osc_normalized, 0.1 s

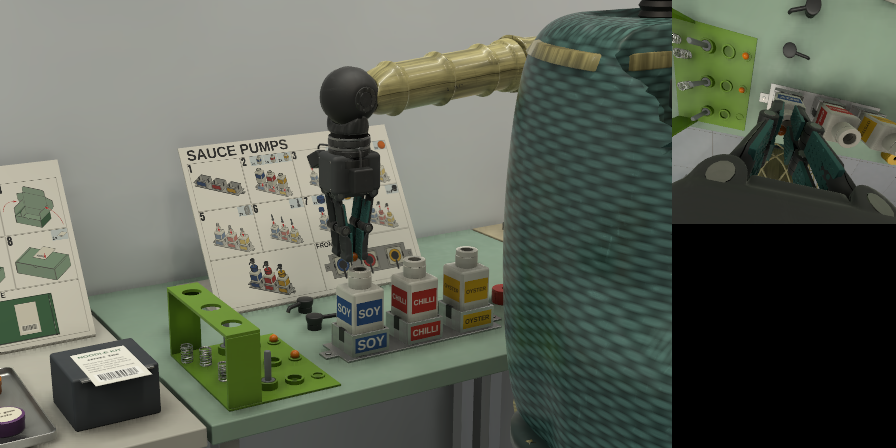R 552 105 166, 0 0 -100, -7 -100 0, 12. Camera -858 918 660, 84 -47 -27, -49 -87 -1

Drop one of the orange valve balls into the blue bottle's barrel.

[0.009, -0.009, 0.000, 0.005, 0.007, 0.021, 1.00]
